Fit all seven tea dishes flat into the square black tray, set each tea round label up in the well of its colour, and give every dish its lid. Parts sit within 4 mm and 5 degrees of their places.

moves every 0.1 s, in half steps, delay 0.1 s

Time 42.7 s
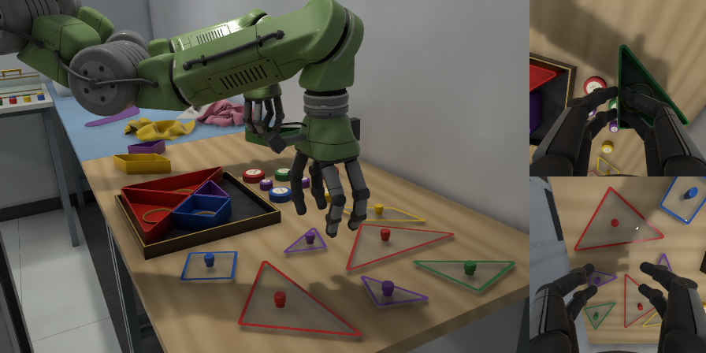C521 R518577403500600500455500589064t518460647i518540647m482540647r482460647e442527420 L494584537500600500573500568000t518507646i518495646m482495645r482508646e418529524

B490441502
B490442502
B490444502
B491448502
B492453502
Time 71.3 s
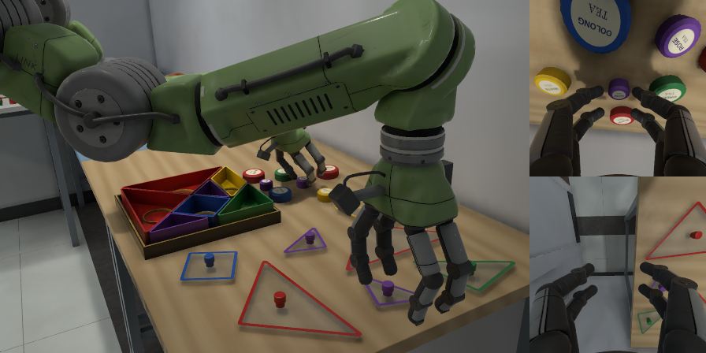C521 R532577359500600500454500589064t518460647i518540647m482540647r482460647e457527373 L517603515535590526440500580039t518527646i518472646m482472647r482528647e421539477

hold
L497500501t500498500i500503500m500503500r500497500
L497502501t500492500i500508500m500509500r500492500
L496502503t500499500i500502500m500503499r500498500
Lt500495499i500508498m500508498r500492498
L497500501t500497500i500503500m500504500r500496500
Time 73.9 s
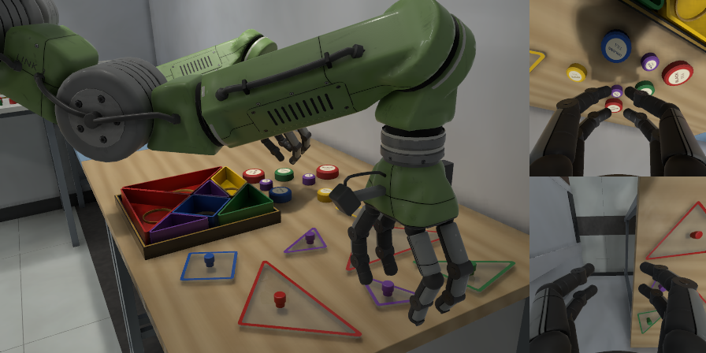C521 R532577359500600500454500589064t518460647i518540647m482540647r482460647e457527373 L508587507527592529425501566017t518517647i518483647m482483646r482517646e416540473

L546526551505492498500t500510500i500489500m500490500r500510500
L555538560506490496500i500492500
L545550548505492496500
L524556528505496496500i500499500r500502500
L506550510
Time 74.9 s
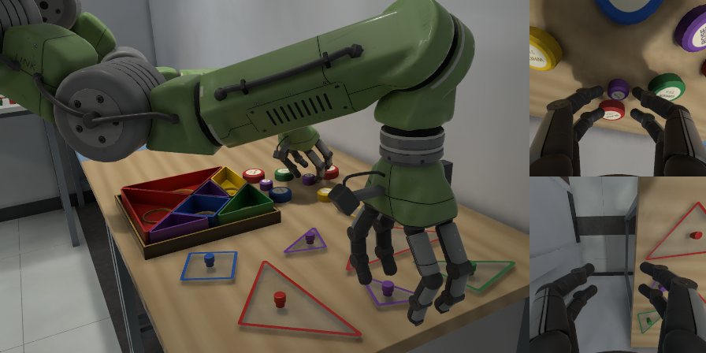C521 R532577359500600500454500589064t518460647i518540647m482540647r482460647e457527373 L520603519527590535421500562039t518528647i518472647m482473646r482528646e429534478

L497502501t500497500i500503500m500502500r500498500
L497502501t500492500i500509500m500508500r500492500
Lt500497500i500502500m500502500r500498500
Lt500496499i500507498m500507499r500493499
Lt500491497i500513496m500513496r500487496
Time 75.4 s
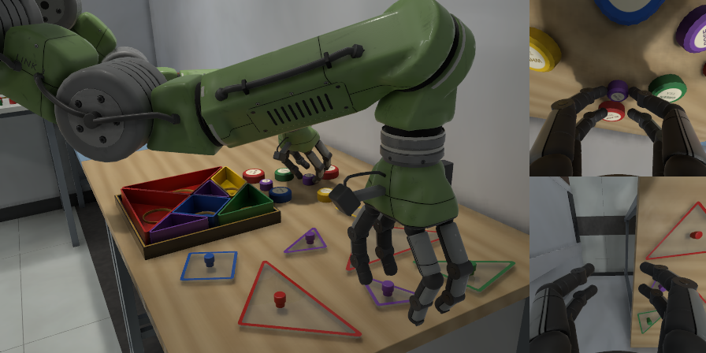C521 R532577359500600500454500589064t518460647i518540647m482540647r482460647e457527373 L520604519527590535421500562029t518523647i518477647m482477646r482523646e429534478

Lt500488496i500518494m500518494r500482494
L497500501t500491498i500512497m500511497r500489497
Lt500491498i500512497m500506499r500494499
Lt500490497i500513496
L497494501t500489496i500515495m500503499r500497499
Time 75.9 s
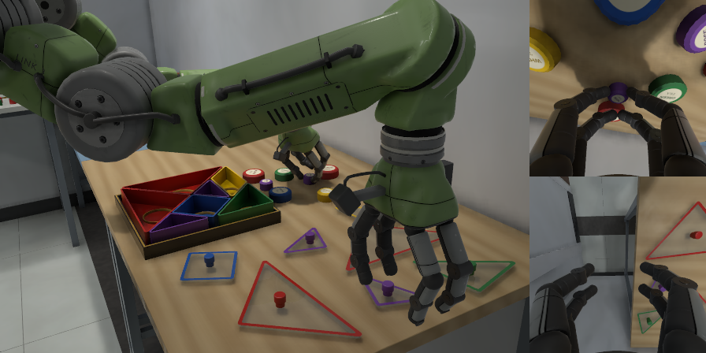C521 R532577359500600500454500589064t518460647i518540647m482540647r482460647e457527373 L520604519527590535421500562021t518519646i518482646m482493642r482508642e429534478

L497478501t500488496i500516495m500504499r500496499
L497456501497498501500
L493430496497494501500t500507503i500491504m500490504r500510504
L486416488497488501500r500510504
L484444487497490501500
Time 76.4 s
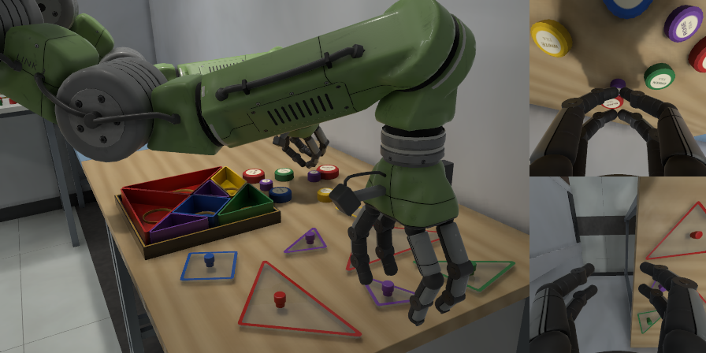C521 R532577359500600500454500589064t518460647i518540647m482540647r482460647e457527373 L520593519526590534420501560006t518512644i518490644m482490644r482511644e428534478

L490478493499494502500m500496502
Lt500501501
hold
Lt500502500i500498500m500498500r500502500
L504502509t500507500i500492500m500493500r500508500
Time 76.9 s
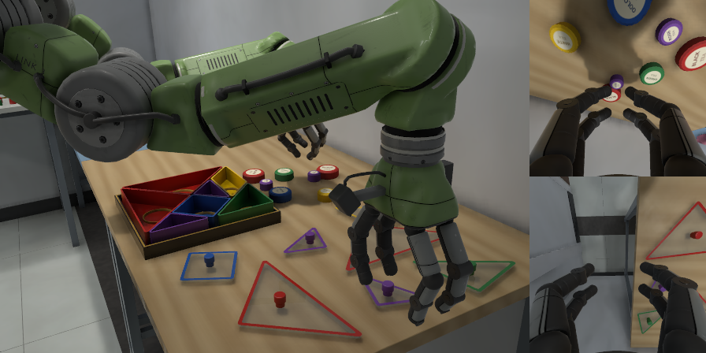C521 R532577359500600500454500589064t518460647i518540647m482540647r482460647e457527373 L518589517524591535417500556017t518517647i518484646m482483647r482516646e428534477

L512508520501502498500t500510500i500489500m500489500r500511500
L520524531501506498500
L525540535503512499500
L519548528503510499500
L508548515
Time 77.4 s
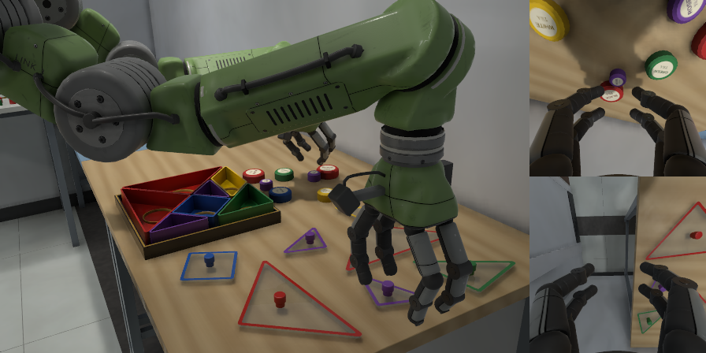C521 R532577359500600500454500589064t518460647i518540647m482540647r482460647e457527373 L523595524526590535421500561038t518527647i518473646m482473647r482527646e432531480

L498542504
L496530498
L496516498
hold
hold
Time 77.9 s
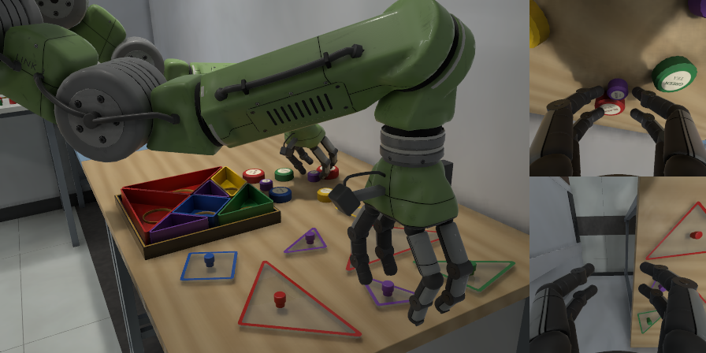C521 R532577359500600500454500589064t518460647i518540647m482540647r482460647e457527373 L524603524527590535421500561039t518527647i518472646m482472647r482528646e434530481

hold
L497502501t500496500i500504500m500505500r500497500
L497502501498502499500t500491500i500509500m500510500r500491500
Lt500498500i500502500m500503499r500498500
Lt500495498i500508498m500509497r500491498
Lt500499500i500500499m500504500r500497500
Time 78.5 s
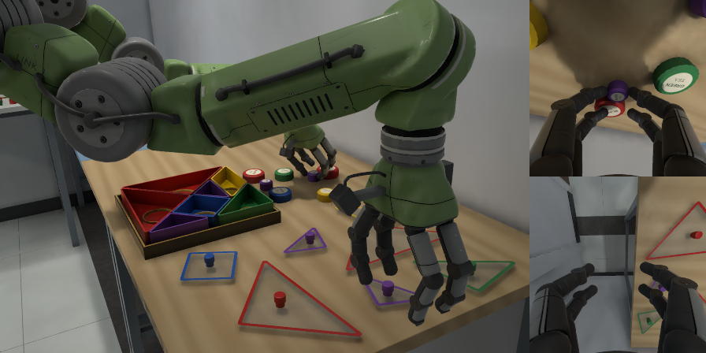C521 R532577359500600500454500589064t518460647i518540647m482540647r482460647e457527373 L524604524527590534421500562028t518522647i518477647m482479647r482522646e434530481

Lt500501500i500499500r500496500
L498500499m500501501r500498501
Lt500497499i500505499m500503499r500497499
Lt500492498i500511498m500508497r500493498
L497494501t500492498i500512497m500509497r500492497
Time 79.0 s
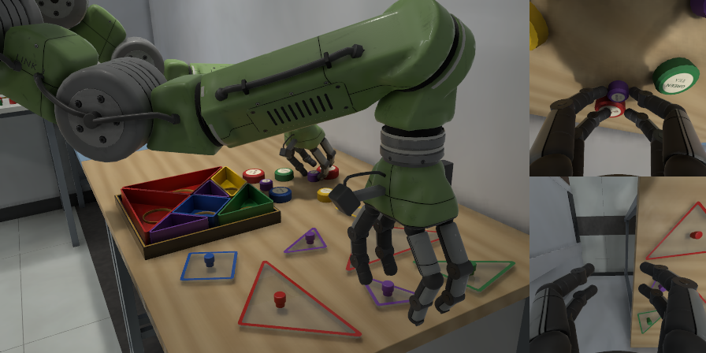C521 R532577359500600500454500589064t518460647i518540647m482540647r482460647e457527373 L524604524527590534422500562029t518522646i518478646m482483646r482518646e434530481

L497476501t500495499i500508498m500504499r500496499
L496452500500498500500t500494499i500508498m500501500r500498500
L488426492500492500500t500493499i500508498m500501500r500498500
L479414480497486501500t500492498i500509497m500502499r500497499
L448434453495476502500t500492497i500512496m500504498r500496498
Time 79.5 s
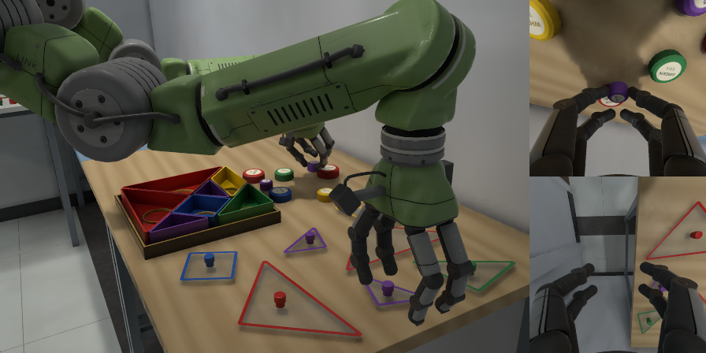C521 R532577359500600500454500589064t518460647i518540647m482540647r482460647e457527373 L523595524527590535420500560023t518520647i518480646m482490644r482511644e432531480

L418464424495468502500t500491497i500514496m500505498r500495498
L402490407495462504500t500490496i500515495m500505498r500495498
L400496406495460504500t500489496i500517494m500505498r500495498
L398500405495456504500m500505498
L398502405496454503500t500488496i500518494m500506498r500494498
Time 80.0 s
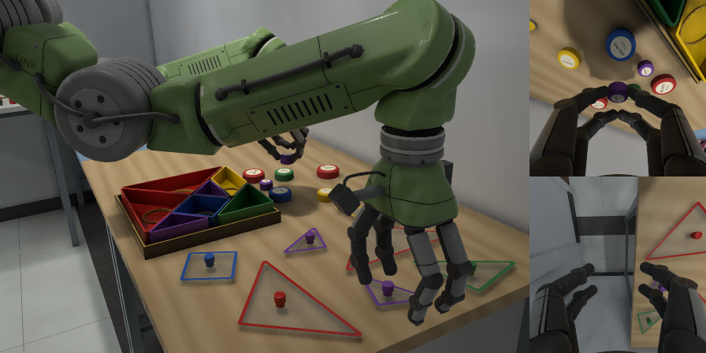C521 R532577359500600500454500589064t518460647i518540647m482540647r482460647e457527373 L504586505516592537407501537022t518519646i518481646m482494642r482507642e418539471

L400502406498452504500
L400502406500452504500
L400502406503454504500t500489496i500516494m500504498r500496498
L400502406504456502500t500490497i500514495m500503499r500498499
L400502406504458502500t500491497i500513496m500501500r500499500
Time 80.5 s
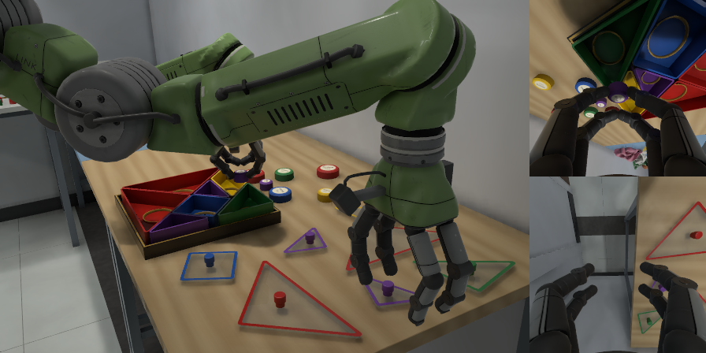C521 R532577359500600500454500589064t518460647i518540647m482540647r482460647e457527373 L478586481499592539400500497022t518519646i518481646m482494643r482507643e403543464

L400502406504460502500i500512496r500499500
L407506414505466503500t500491497i500511496m500501500r500499500
L419510425504474502500t500492498i500511497m500499500r500501500
L442518448503484504500t500493498i500510497
L464526470501490503500i500509497m500498500r500501500e490490502
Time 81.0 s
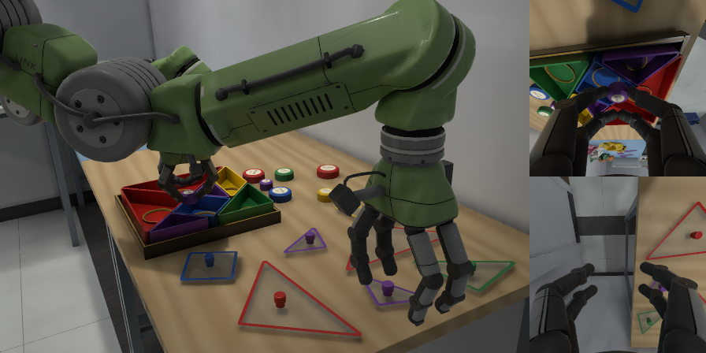C521 R532577359500600500454500589064t518460647i518540647m482540647r482460647e457527373 L455587458487590541406501467022t518519647i518481647m482493643r482508643e392538463

L481520488t500494498m500498501r500502501e496498500
L493508496i500508498e497498501
hold
hold
hold
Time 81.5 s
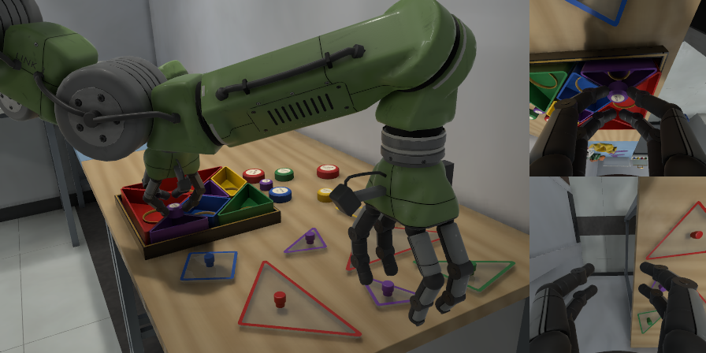C521 R532577359500600500454500589064t518460647i518540647m482540647r482460647e457527373 L450590454484590541407500463023t518519647i518480647m482491644r482510644e391537463

hold
Lt500495498m500499500r500501500
Li500507497
hold
Lt500493498i500510497m500501500r500499500
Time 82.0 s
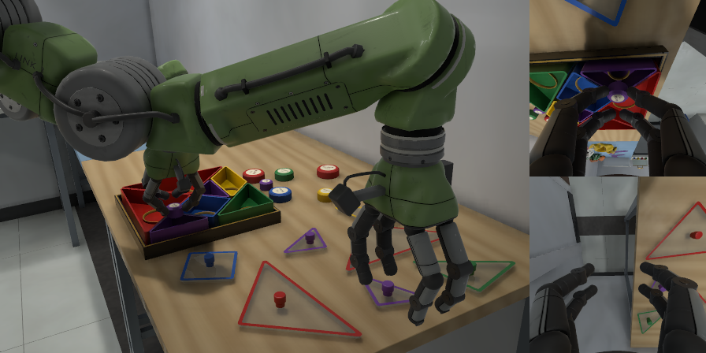C521 R532577359500600500454500589064t518460647i518540647m482540647r482460647e457527373 L450590454484590541407500463023t518520647i518480647m482490644r482511644e391537463

L497502501t500490497i500514496m500505498r500495498
L499512497503500499500t500489496i500516495m500507497r500493497
L500524496504500500500
L497530496504500500500t500491497i500513496m500502500r500498500
L498528499t500492497i500512496m500500501r500500501
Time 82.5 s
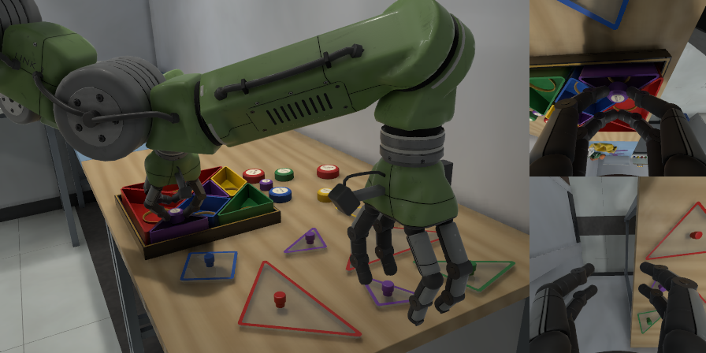C521 R532577359500600500454500589064t518460647i518540647m482540647r482460647e457527373 L450594454484589543407501463022t518519647i518481647m482494643r482507643e392538462

L497524501t500493498i500511497m500499501r500501501
L497518501500500500500t500494498i500509497m500498500r500502500
L497510501t500495499i500508498m500497501r500503501
Lt500496499i500506498m500496501r500504501
hold
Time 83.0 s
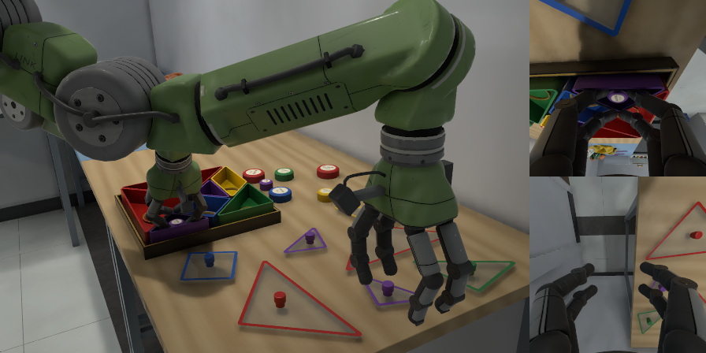C521 R532577359500600500454500589064t518460647i518540647m482540647r482460647e457527373 L450599454483588544407501463023t518520647i518480647m482492644r482510644e392541462

hold
Lt500498499i500503499m500499500r500501500
Lt500499500i500501500m500501500r500499500
Lt500501500i500499500m500499500r500501500
Lt500502500i500498500m500498500r500502500
Lt500502500i500497500m500497501r500503501
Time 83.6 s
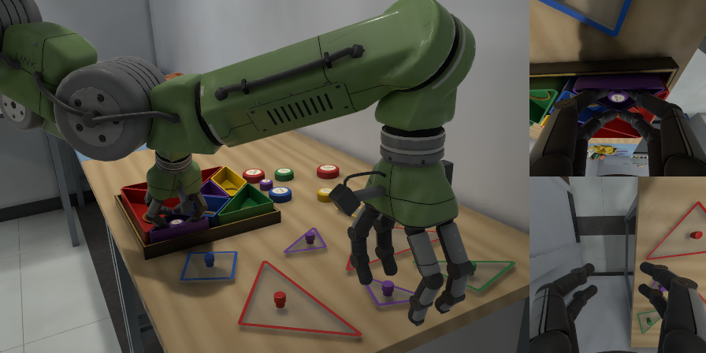C521 R532577359500600500454500589064t518460647i518540647m482540647r482460647e457527373 L450599454484589543407501463025t518521647i518480647m482492644r482510644e392541462

Lt500503500i500496500m500496501r500504501
Li500495500m500495501r500505501
Lt500501500m500495501r500506501
Li500497500m500495501r500506501
Li500497500m500496500r500506501
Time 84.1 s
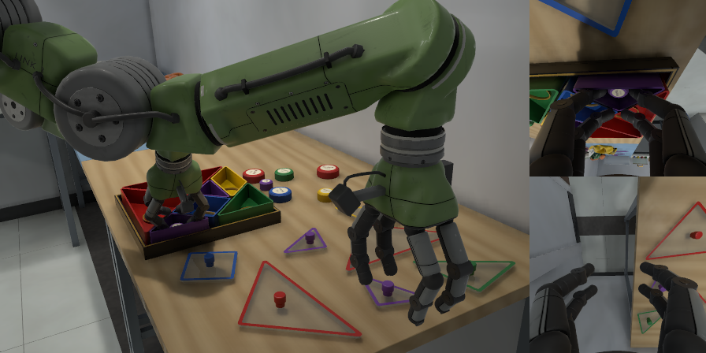C521 R532577359500600500454500589064t518460647i518540647m482540647r482460647e457527373 L450599454484589544407501463032t518524647i518475647m482487644r482513644e392541462

L497492501m500499500
L497476501i500498500m500501500
L497462501i500501500m500499500r500503501
L497454501t500499499i500504500m500495501r500503501
L497462501m500494502
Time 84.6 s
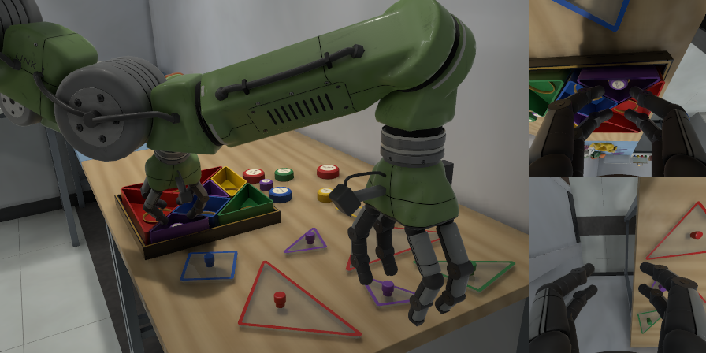C521 R532577359500600500454500589064t518460647i518540647m482540647r482460647e457527373 L450593454484589543407501463034t518524647i518474647m482485644r482519645e392539462

L497480501m500494502r500503501
hold
hold
hold
Lm500499500 B503503500
L497498501 B513510500
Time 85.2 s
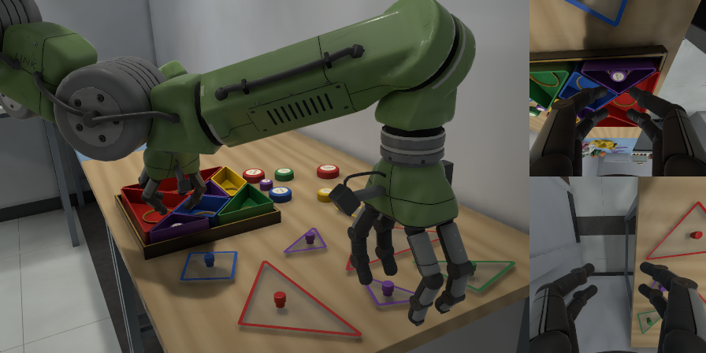C521 R532577359500600500454500589064t518460647i518540647m482540647r482460647e457527373 L450590454484589543407501463029t518523646i518477647m482478647r482522646e392536462

B526519500
B537527500
B542531500
B540530500
B531523500
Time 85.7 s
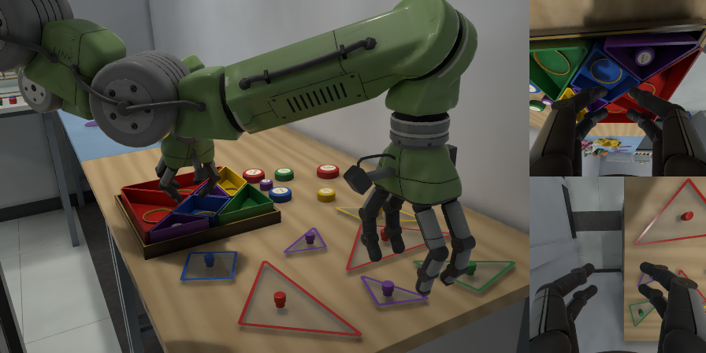C521 R539577374500600500454500589064t518460647i518540647m482540647r482460647e464527388 L457589469484589544407501463029t518523646i518477647m482478647r482522646e399536477

B516512500
hold
hold
hold
hold
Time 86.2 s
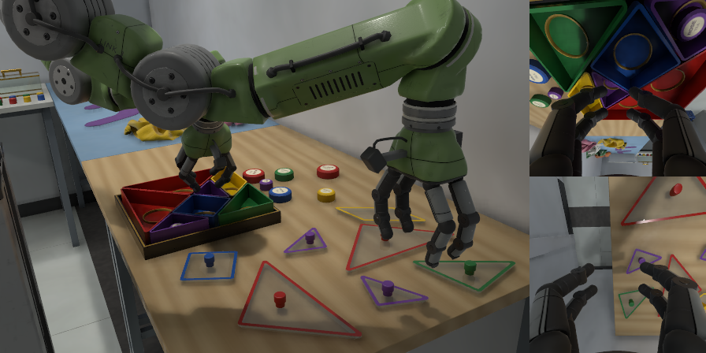C521 R544577383500600500454500589064t518460647i518540647m482540647r482460647e468527398 L462589478484589543407501463029t518523646i518477647m482478647r482522646e403536487

hold
hold
hold
hold
hold
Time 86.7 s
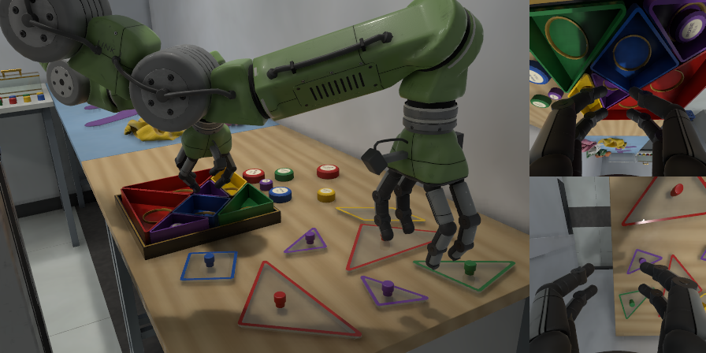C521 R544577384500600500454500589064t518460647i518540647m482540647r482460647e469527398 L463590479483589543407501463029t518523646i518477647m482478647r482522646e404536486

hold
L517494511500504500500t500503500i500496500m500496500r500505500
L541492525500510500500t500509500i500491500m500490500r500510500
L568494542500522500500t500514500i500486500m500485500r500515500
L586496551501538498500t500512500i500488500
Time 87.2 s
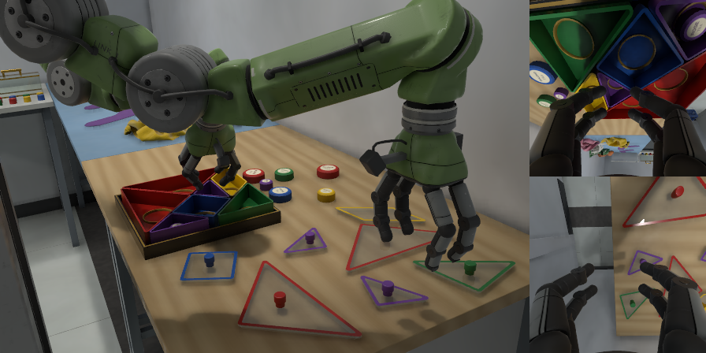C521 R544577383500600500454500589064t518460647i518540647m482540647r482460647e469527398 L466588480485588544406501466036t518526646i518474647m482474647r482526646e406536486

L602496559505552498500
L609500563508560497500
L610510566512558499500
L600524560512552499500
L566548538510536498500
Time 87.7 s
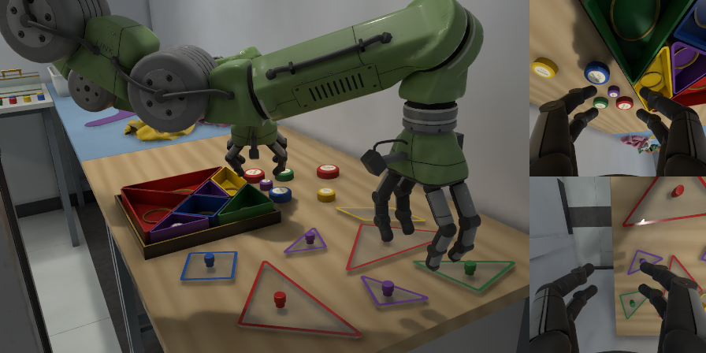C521 R544577383500600500454500589064t518460647i518540647m482540647r482460647e469527398 L493589495504586551400500508060t518538646i518462647m482462647r482537646e416539485

L528564516505522498500
L503558504
L496540500
L496520498
L496508500
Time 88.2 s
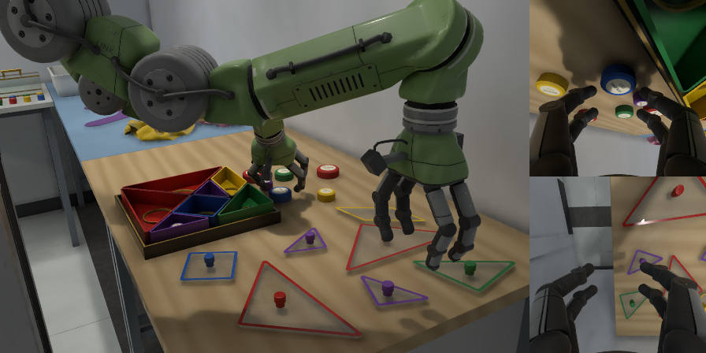C521 R544577383500600500454500589064t518460647i518540647m482540647r482460647e469527398 L502602501513584553403499525060t518538646i518462647m482462647r482537646e419541485

hold
L497500501
hold
hold
L498500504t500494500i500506500m500506500r500495500
L498502504t500489500i500511500m500511500r500490500
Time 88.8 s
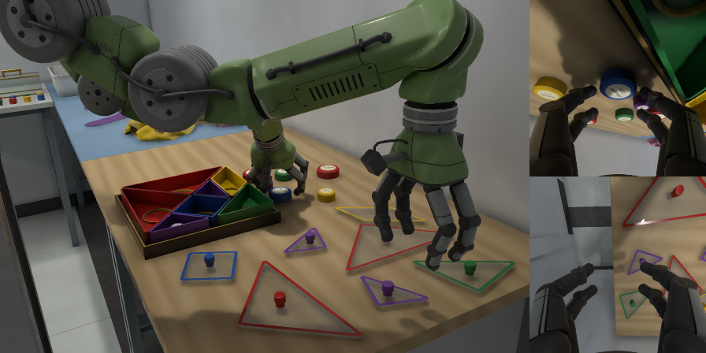C521 R544577383500600500454500589064t518460647i518540647m482540647r482460647e469527398 L502603500514584553403500526060t518538646i518462647m482462647r482537646e419541485

L498502504t500497500i500505500m500505500r500495500
Lt500499500r500499500
Lm500503500r500496500
Lt500495499i500507498m500507499r500494499
Lt500490498i500514497m500513497r500488498
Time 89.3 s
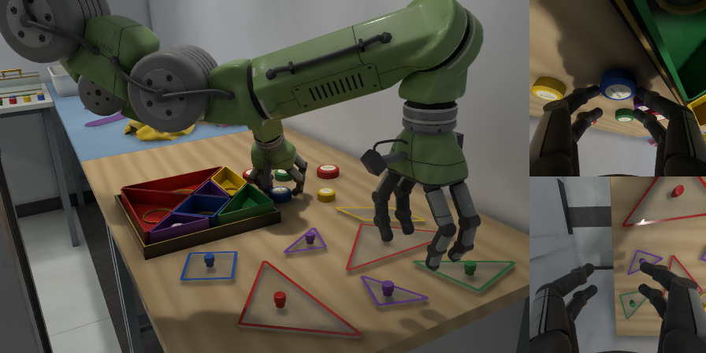C521 R544577383500600500454500589064t518460647i518540647m482540647r482460647e469527398 L502603501514584553403500526049t518533647i518467647m482470647r482530646e419541485

Lt500487497i500519495m500516495r500485496
hold
L497496501t500486497i500520495m500509498r500491497
L497476501m500504500r500496499
L496450498498504499500
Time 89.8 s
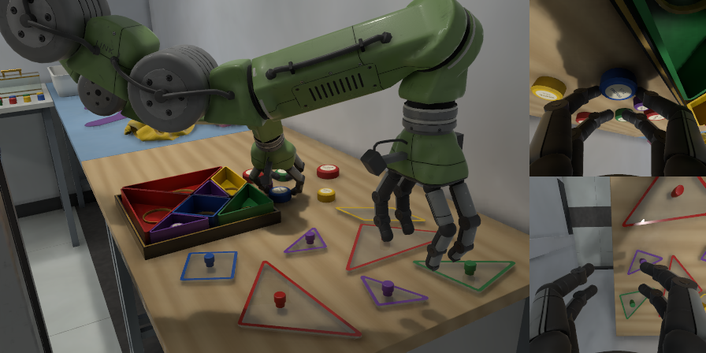C521 R544577383500600500454500589064t518460647i518540647m482540647r482460647e469527398 L502603501514584553403500526045t518531646i518469646m482488642r482513642e419541485

L487426491497514501500t500489498i500515497m500496502r500503502
L468414479496528503500t500492498i500512498m500493502r500507502
L434436453496546503500i500511498r500507502
Re502502501 L404466428496560503500m500495501e380498528
L386490415497566501500t500491498i500514497m500500499r500500501
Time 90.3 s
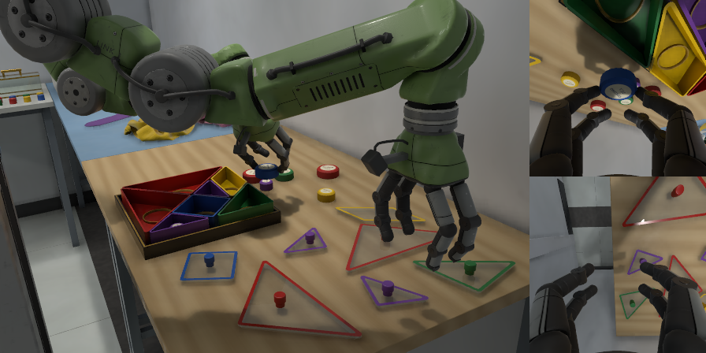C521 R544577383500600500454500589064t518460647i518540647m482540647r482460647e469527398 L494586494525586545413500549046t518531646i518469647m482483644r482518644e407541487

L386498412501568498500t500488497i500518495m500505498r500495498
L393508420504560497500t500486497i500520495m500507498r500493498
L406512429505548496500
L434520448502530496500t500487497i500518496m500502500r500498500
L460528468501516498500t500489498i500516497m500498501r500502501
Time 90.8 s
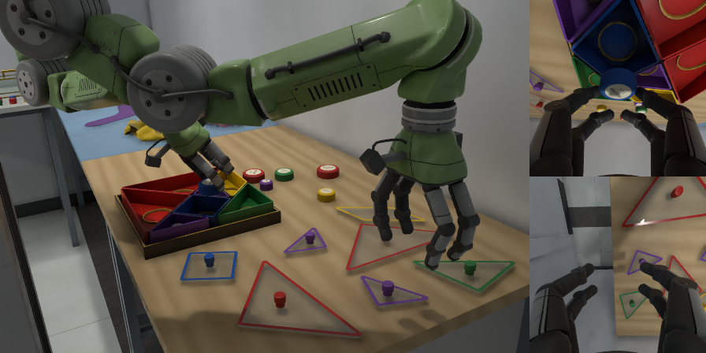C521 R544577383500600500454500589064t518460647i518540647m482540647r482460647e469527397 L468587473547584529447500585045t518530647i518469646m482488642r482513643e380539502

L482522486t500491498i500513498m500495502r500505502
L491510495499502502500t500495499i500508499m500490503r500510503
Li500507499m500491502r500509502
Lt500495499
Li500508498
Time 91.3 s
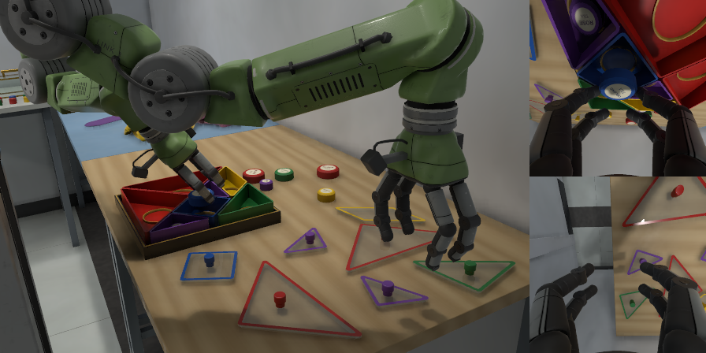C521 R544577383500600500454500589064t518460647i518540647m482540647r482460647e469527398 L465590470547584527451500587046t518531647i518468647m482479645r482522645e379539506

Lt500492498i500513497m500503499r500496499
Lt500490498i500515497m500507498r500493498
Lt500489498i500517497m500508498r500492498
Lt500487497i500518496m500507498r500493498
Li500519495m500505498r500495498
L497500501t500493498i500510498m500495501r500505501
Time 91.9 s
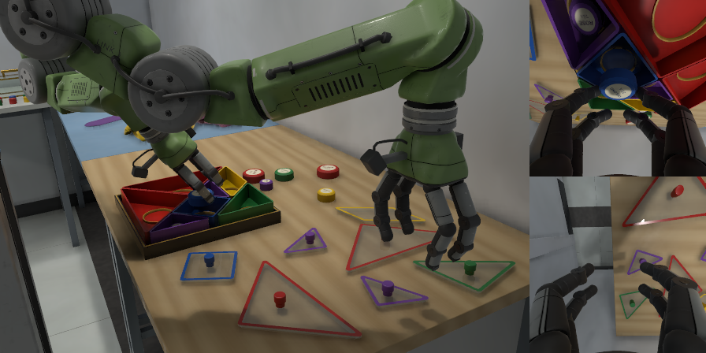C521 R544577383500600500454500589064t518460647i518540647m482540647r482460647e469527398 L465590470547584527451500587045t518531647i518469647m482485643r482516644e379539506

L498512499t500495499i500507499m500491503r500510503
L496526498499500502500m500491503
L496530498r500505501
L497528501t500491498i500512497m500502499r500497499
L497524501t500490498i500515497m500506498r500493498
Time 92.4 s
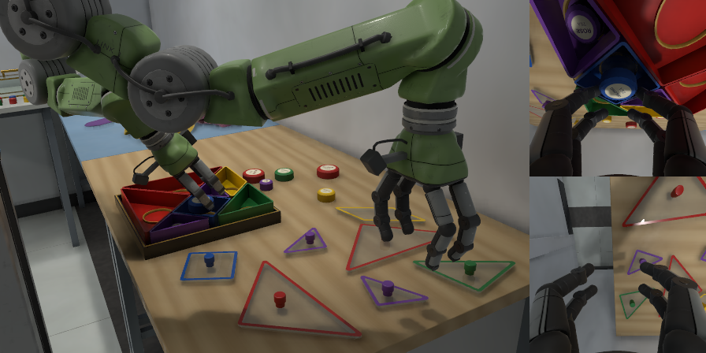C521 R544577383500600500454500589064t518460647i518540647m482540647r482460647e469527398 L465595470547584527451500587046t518531647i518469647m482478645r482523646e379539506

L497518501t500488497i500517496m500508498r500492498
L498510499t500487497i500518496m500507498r500493498
Li500519495m500505498r500495498
Lt500491498i500512497m500497501r500503501
L497498501t500495499i500507499m500491503r500510503
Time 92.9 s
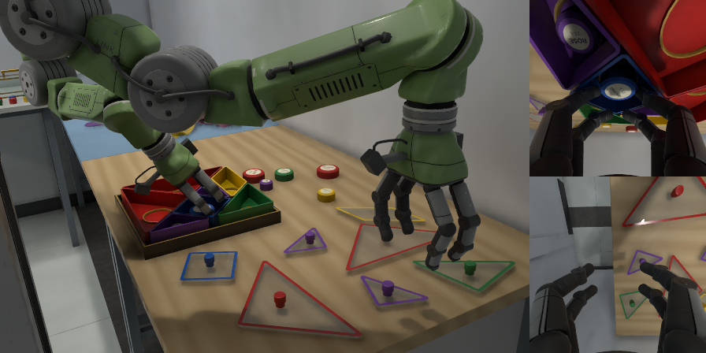C521 R544577383500600500454500589064t518460647i518540647m482540647r482460647e469527398 L465599470547584527451500587045t518531647i518469647m482487643r482514643e379540506

hold
hold
Lt500497500i500504500m500500499r500499500
Lt500499500i500501500m500504499r500495499
Lt500501500i500499500m500503499r500496499
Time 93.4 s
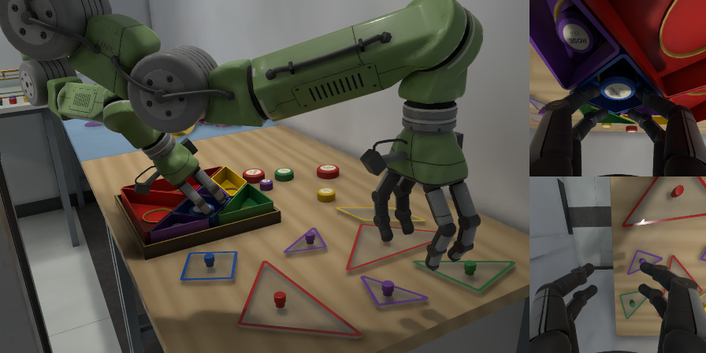C521 R544577383500600500454500589064t518460647i518540647m482540647r482460647e469527398 L465599470547584526451500587047t518531647i518468647m482478645r482523646e379540506

Lt500502500m500501500r500499499
Lt500502500i500498500m500498500r500502500
Lt500503499i500497499m500495500r500506500
Lt500501500i500498500m500492501r500508501
Lt500499500
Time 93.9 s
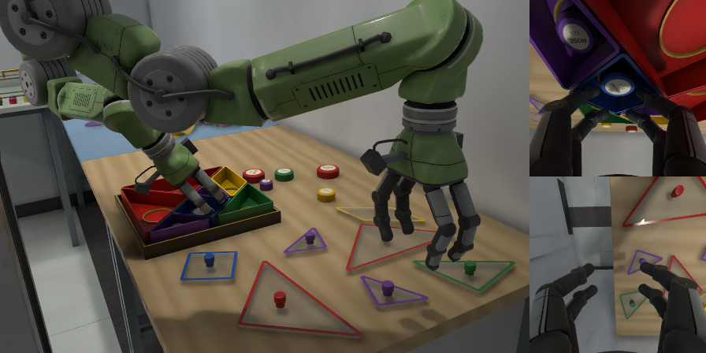C521 R544577383500600500454500589064t518460647i518540647m482540647r482460647e469527398 L465599470547584526451500587051t518534647i518466647m482479645r482522645e379540506

L498490499
L498474499
L497458501i500501500m500496501r500503501
L497450501i500502500m500495501r500504501
L497460501
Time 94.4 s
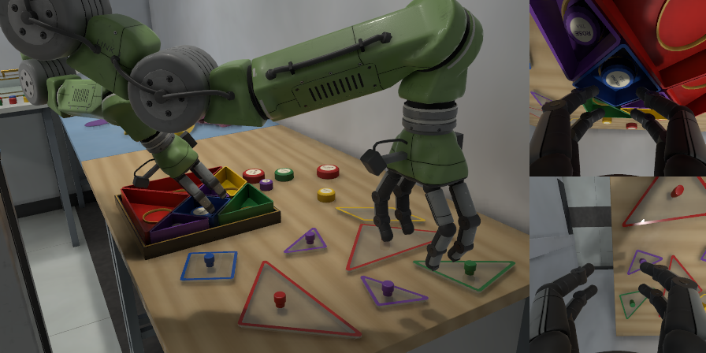C521 R544577383500600500454500589064t518460647i518540647m482540647r482460647e469527398 L465594470547584526451500587052t518533647i518465647m482473646r482528646e379539506

Li500502499m500497500r500503500
L497494501
Lm500499500
hold
L503498508501504503500t500495500i500504500m500504500r500496500
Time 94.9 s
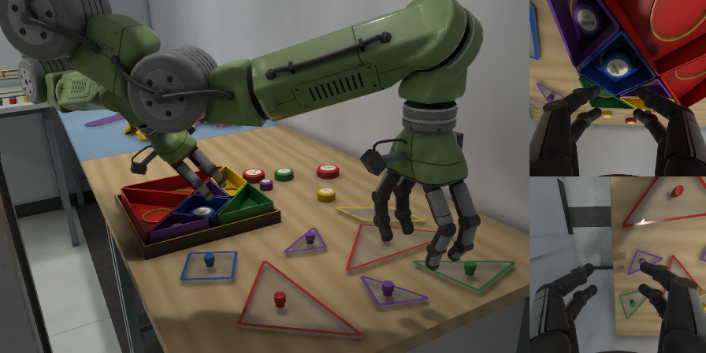C521 R544577383500600500454500589064t518460647i518540647m482540647r482460647e469527398 L465589470547584526451500587049t518533647i518468646m482468646r482532646e379539506

L514496521502510505500t500496499i500505499m500505499r500495499
L523496534503524513500t500498500i500502500m500501500r500498500
L529496544505540521500t500498500i500502500m500502500r500498500
L533496550507556526500t500494499i500508499m500507499r500492499
L535496554506568528500t500498500i500502500m500502500r500498500
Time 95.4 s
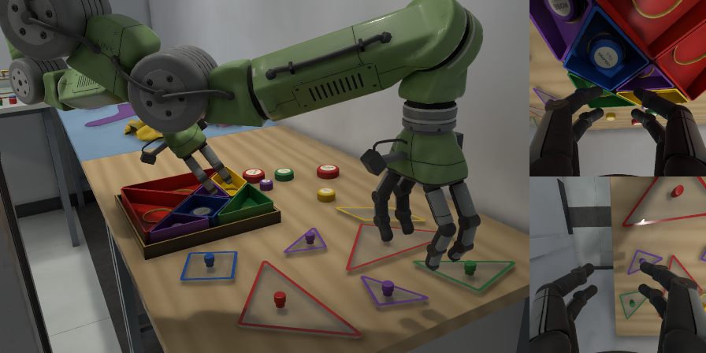C521 R544577383500600500454500589064t518460647i518540647m482540647r482460647e469527398 L469588476542588521466494594042t518529647i518471646m482471646r482529646e376538502

L535498554503578529500i500499501m500499501r500501501
L535498554502584526500t500502501m500497501r500503501
L537498555500588522500
L537498555497592519500t500501500i500499500
L537498555493594514500
